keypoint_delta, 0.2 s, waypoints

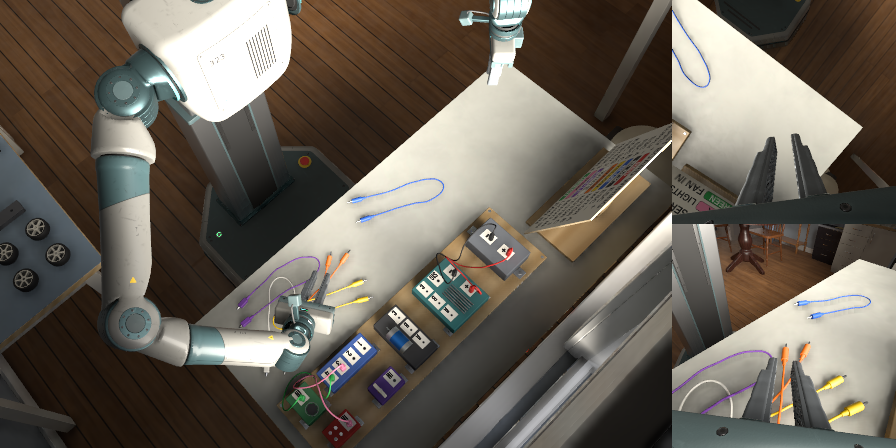R -152 1539 504, 19 58 80, 97 0 -23, 20. L 277 1376 955, 0 100 0, 4 0 100, 21. Base. Camera 1589, -7 92 39, 100 7 0

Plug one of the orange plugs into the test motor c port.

R510510530500500500500500500 L501501500499500499499500499 B500500500
